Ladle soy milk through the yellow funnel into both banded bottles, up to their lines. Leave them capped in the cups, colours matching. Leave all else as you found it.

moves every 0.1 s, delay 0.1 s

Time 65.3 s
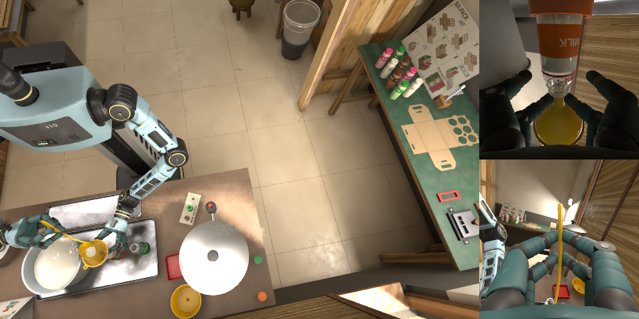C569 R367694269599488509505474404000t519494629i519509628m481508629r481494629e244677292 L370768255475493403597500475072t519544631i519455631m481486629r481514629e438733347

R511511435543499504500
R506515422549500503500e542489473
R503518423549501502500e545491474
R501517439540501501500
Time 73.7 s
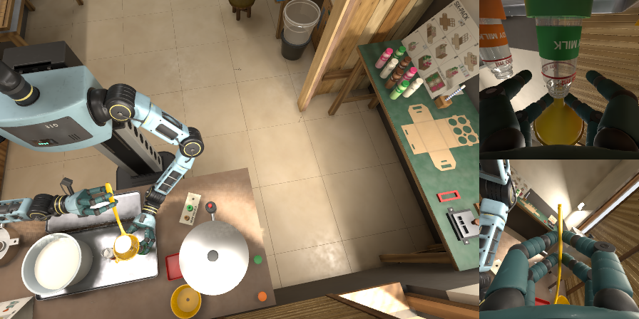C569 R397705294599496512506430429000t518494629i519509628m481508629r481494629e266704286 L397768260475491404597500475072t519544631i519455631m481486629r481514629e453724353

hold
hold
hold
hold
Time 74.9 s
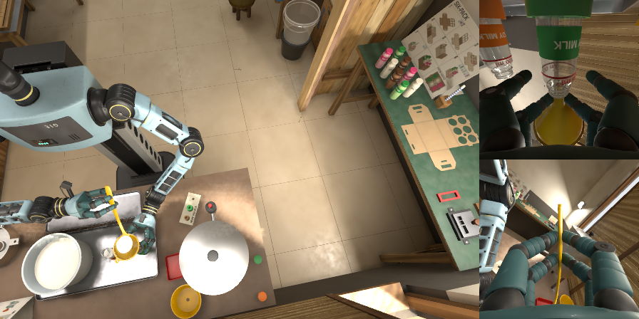C569 R397706292599495512506435424000t518494629i519509628m481508629r481494629e266703285 L397768260475491404597500475072t519544631i519455631m481486629r481514629e453724353

R500485464527500501500
R500480453534500501500
R500478441540500501500
R500481433544500500500
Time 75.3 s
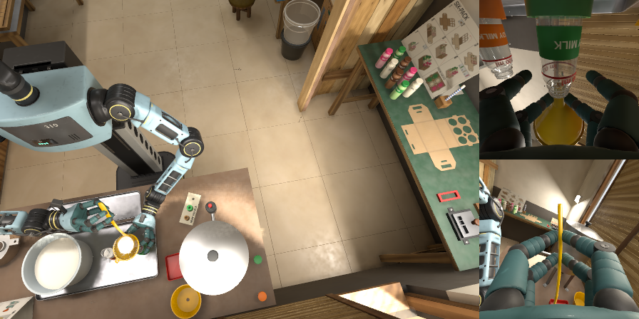C569 R397701279599492511507463407000t519494629i519509628m481508629r481494629e267693281 L397768260475491404597500475072t519544631i519455631m481486629r481514629e453724353

R500488429545500500500
R500496429545501501500
R500504435541501501500
R500510444536501501500
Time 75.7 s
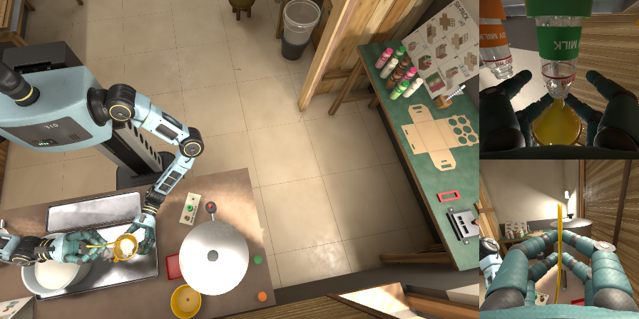C569 R398698255599489506508514401000t519494629i519509628m481508629r481494629e274678276 L397768260475491404597500475072t519544631i519455631m481486629r481514629e453724353

R500512457529501500500
R500512469523501500500
R500510480516501501500
R499507488510501500500
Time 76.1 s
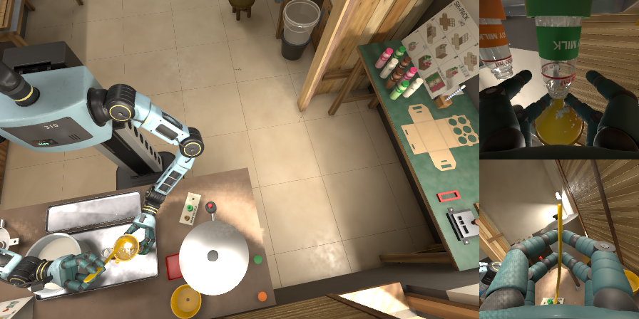C569 R398702241599488502507545411000t519494629i519509628m481508629r481494629e282676274 L397768260475491404597500475072t519544631i519455631m481486629r481514629e453724353

R498502495
R496499500501500498500
hold
hold
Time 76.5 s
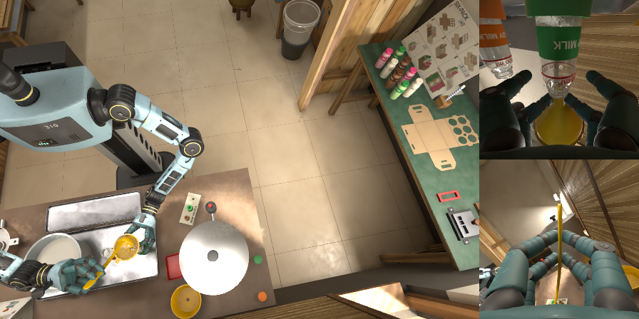C569 R397703238599487501508550414000t519494629i519509628m481508629r481494629e284677274 L397768260475491404597500475072t519544631i519455631m481486629r481514629e453724353

hold
hold
R492485514491501498500
R484472529480501496500
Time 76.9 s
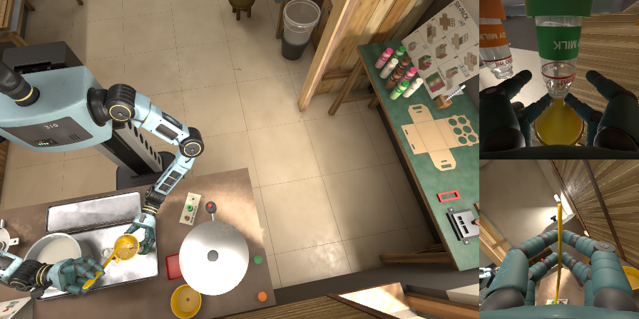C569 R397702239599486501508550414000t519494629i519509628m481508629r481494629e283677274 L397768260475491404597500475072t519544631i519455631m481486629r481514629e453724353

R471464550465502495500e450491511
R458467566453502496500
R444480570448502498500
R433494564449501501500
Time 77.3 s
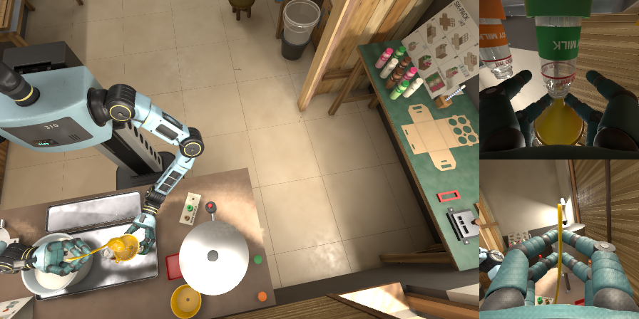C569 R387692255599484504506512401000t519494629i519509628m481508629r481494629e269675277 L397768260475491404597500475072t519544631i519455631m481486629r481514629e453724353

R422503543459500504500
R415507521471499507500
R413509501483498508500
R415512489491498508500e457498551
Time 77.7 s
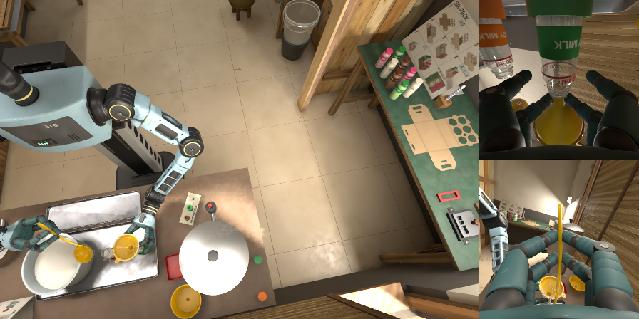C569 R361693267599492508505468405000t519494629i519509628m481508629r481494629e244672292 L397768260475491404597500475072t519544631i519455631m481486629r481514629e453724353

R422525485496498506500e470509541
R431541485e482514526
R445563489499498501500e495520508 Le500501501
R458580492499499498500e507523490
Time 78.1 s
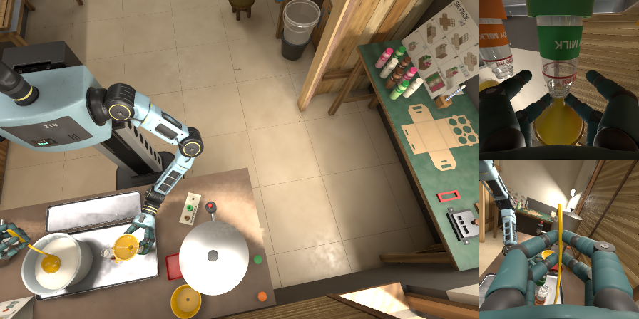C569 R336702262600498509508463407000t519494629i519509628m481508629r481494629e232673307 L397768260475491404597500475072t519544631i519455631m481486629r481514629e453724353

R471589496499499496500
R481588499499500496500
R490574502499500497500
R495557504
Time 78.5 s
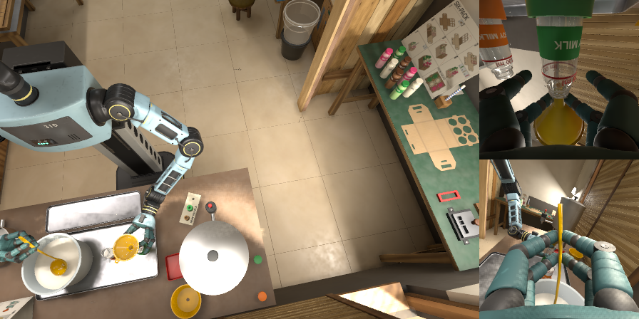C569 R326730260599493511507462408000t519494629i519509628m481508629r481494629e236682302 L397768260475491403597500475072t519544631i519455631m481486629r481514629e453724354

R499536507497500500500t500523486
R500521511494500500500 L500499502499500500500
R500512519488500500500
R500507526483500501500
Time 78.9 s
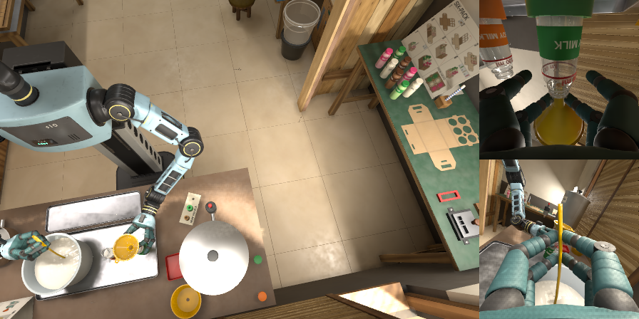C569 R325743262599492511507458410000t519494629i519509628m481508629r481494629e241689298 L397768260475491404597500475072t519544631i519455631m481486629r481514629e453724354

R500499527481500501500
R500490524482500500500
R500478517487500500500
R501470510
